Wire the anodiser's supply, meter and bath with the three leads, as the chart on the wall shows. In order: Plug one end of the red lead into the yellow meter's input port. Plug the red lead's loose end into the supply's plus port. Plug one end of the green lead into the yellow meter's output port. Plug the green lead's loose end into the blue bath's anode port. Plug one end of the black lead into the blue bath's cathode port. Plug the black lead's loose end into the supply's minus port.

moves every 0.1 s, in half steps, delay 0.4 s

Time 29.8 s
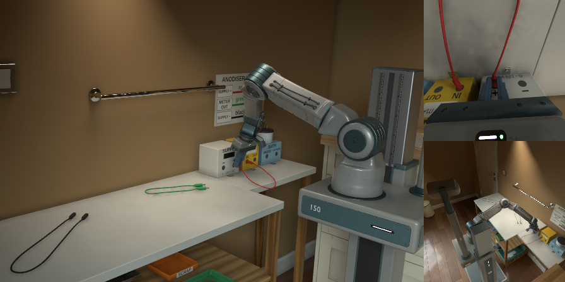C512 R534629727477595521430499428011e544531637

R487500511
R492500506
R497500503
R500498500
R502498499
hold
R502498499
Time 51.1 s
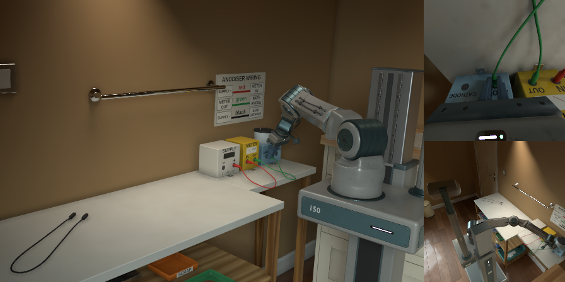C512 R574629769469590531430500429011e580550667

R502486494
R510462488e488468490
R518440482e487450486
R521430477e488440482
R512430464500502500500e475428470
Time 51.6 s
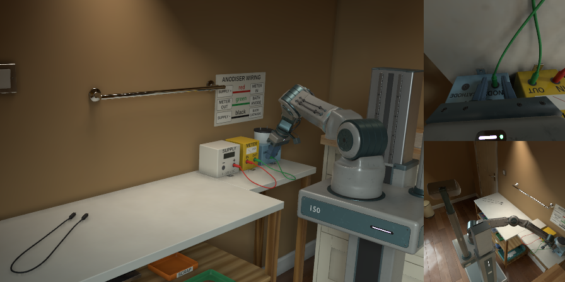C512 R574629768470590531430500429031e580550667

R489434443500506500500
R460450422500510500500
R433472406498512499500
R419490398498514499500
R413496397501516498500e423446406
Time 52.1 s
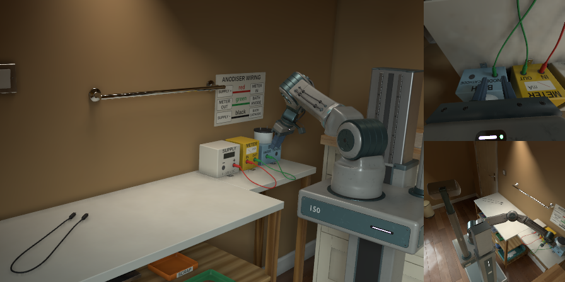C512 R578615763469590531429500429031e576536662

R415496395501516498500e428454403
R417496396498516499500e436460401
R417494398498516499500
R414496399500516500500
R414494399500516500500
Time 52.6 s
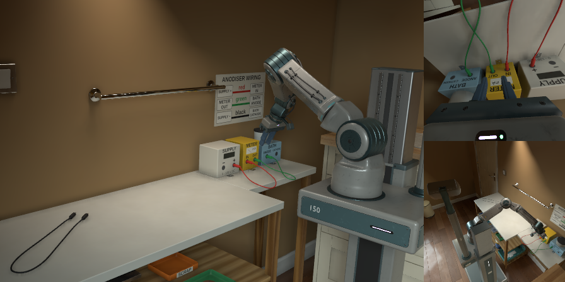C512 R561608740473590534422500438031e558517642

R415494397500516500500e457484394
R415496397500516500500e458494392
R412498398500516500500e459504393
R411500402500516500500e461514394
R409502402500516500500e462526392
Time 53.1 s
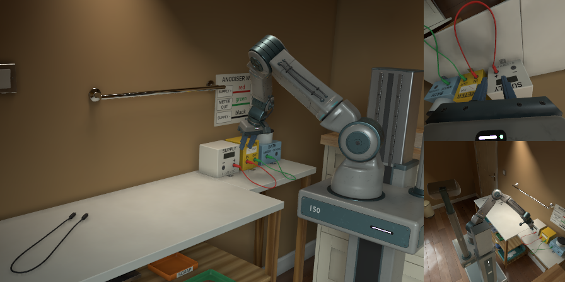C512 R538606713479590538414500450031e544507616

R407506403500516500500e464538392
R404508405499516502500e465548395
R403512408499516502500e468558400
R403514408498516499500e472566407
R401518410500516500500e478570417
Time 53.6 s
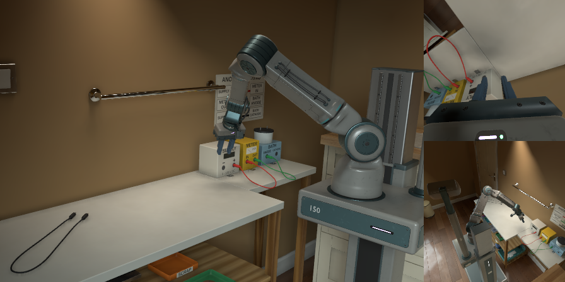C512 R515606687484590540407501463031e534509587

R400520414499516502500e481574428
R399522416499516502500e483576443
R399522417500516500500e485576456
R397524417499516502500e488570470
R397526417499516502500e488570482
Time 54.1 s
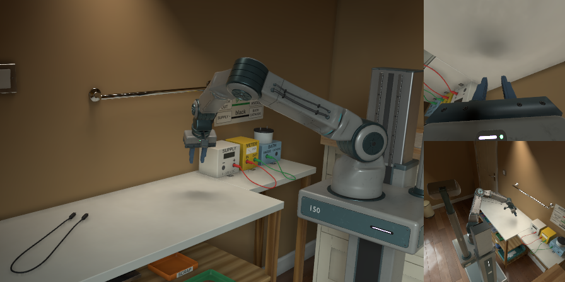C512 R489609663491590542403501477031e526524562

R399526417499516502500e486568498
R402526419498514499500e486566515
R416522431498512501500
R435516449499510502500
R461508470499506502500
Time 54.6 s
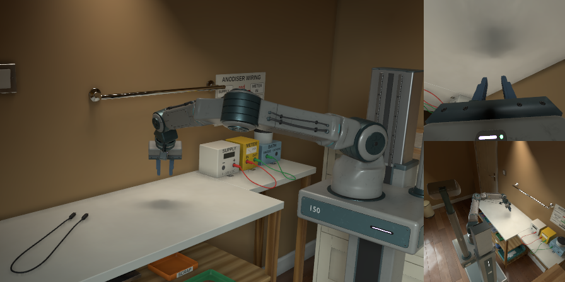C512 R462615642497590543400500491031e522544552

R483502487
R497500497
hold
hold
B503500500
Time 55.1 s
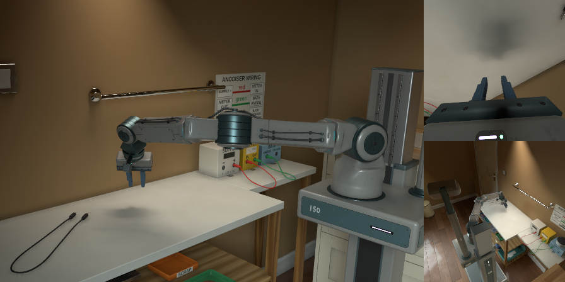C512 R443620627501590543400501502031e518556557

B513500500
B527500499
B541500498
B552500497
B560500497
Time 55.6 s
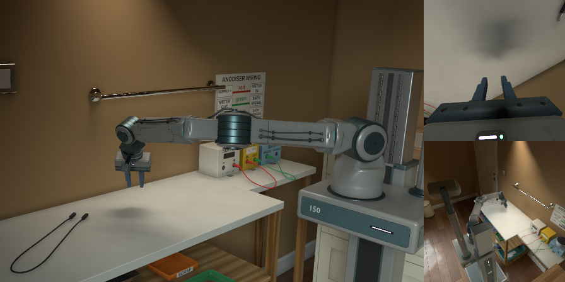C512 R442620626501591542400500502031e518556557

B563500496
B562500496
B558500496
B550500497
B540500497
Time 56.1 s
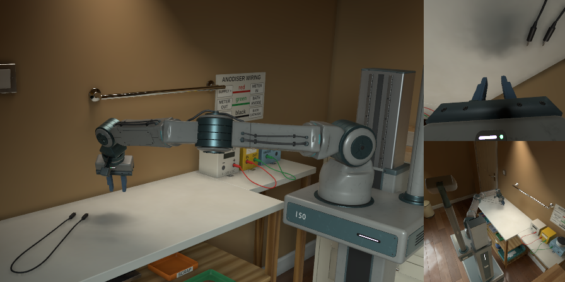C512 R428620612501591542400500502031e503556542

B526500498
B512500499
hold
hold
hold
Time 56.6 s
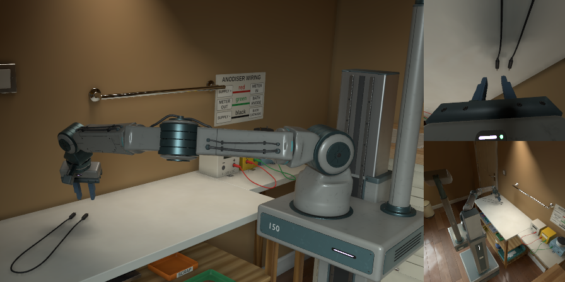C512 R408620593502590543400500503031e483556523

hold
hold
R500520506500504500500
R500544515500510500500
R501560519500512500500
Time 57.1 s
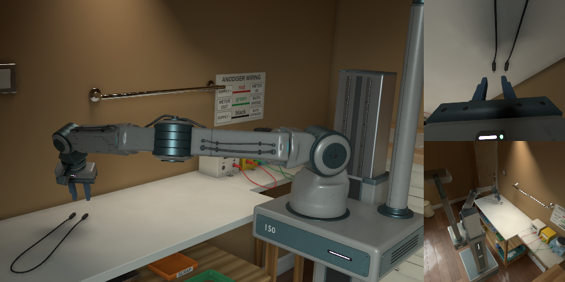C512 R407620592502591542400500504031e481556521

R501560519500510500500
R501550513500506500500
R502540509498504499500
R501530504
R501524502499500502500
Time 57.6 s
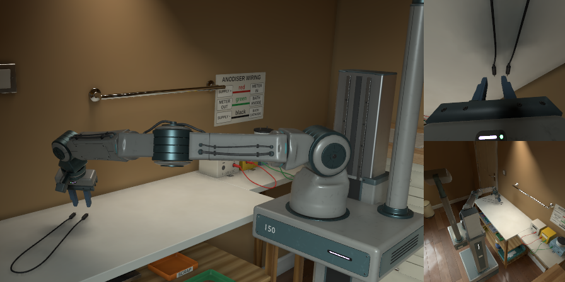C512 R407627594504590542400500509031e480561525

R500514500
hold
hold
R501504498500500500470
hold
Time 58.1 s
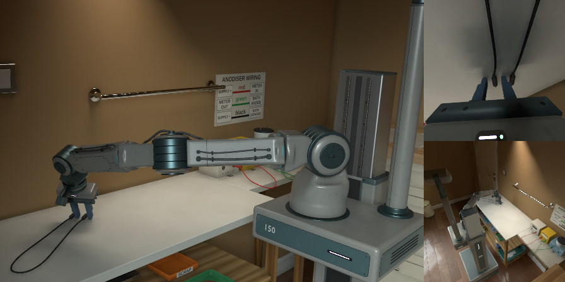C512 R407637596506591542401500513031e479567529

hold
hold
hold
hold
R502476499500496500500
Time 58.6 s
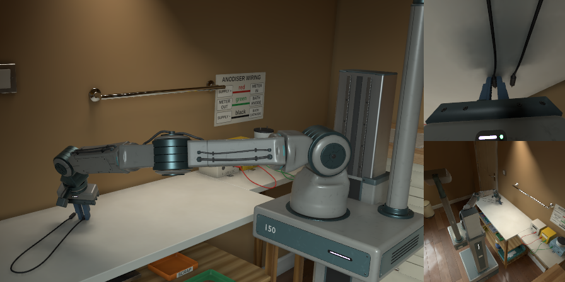C512 R407637596505591542401500512011e479567529

R507442496500492500500e503464468
R518402495500488500500
R531386500500484500500
R554392521500480500500
R581414546501478498500e527410456
R598448565501480498500e524424474
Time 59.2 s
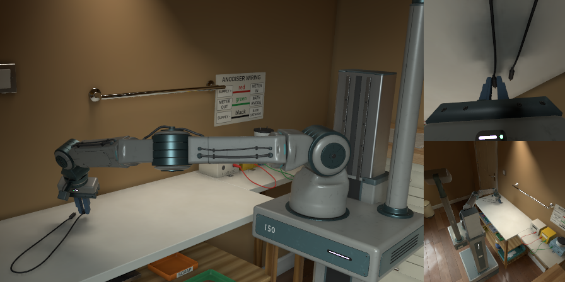C512 R408630596503591542400500508011e480563525

R603474577502482499500e520430495
R608488582502482499500e517430515
R610492583501482498500e514434531
R607494584501484498500
R605496584501484498500
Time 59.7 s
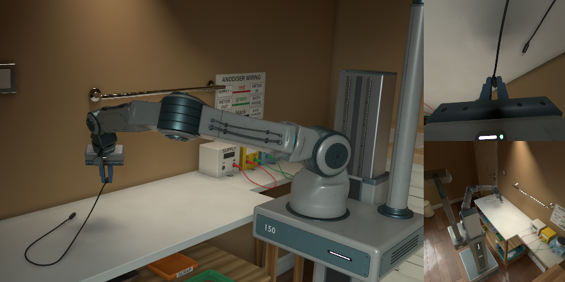C512 R427609605495591542400499490011e485541514

R607494584500484500500
R610494583500482500500e528426585
R608494582501482498500
R606494582501482498500
R608494582500482500500e547444607
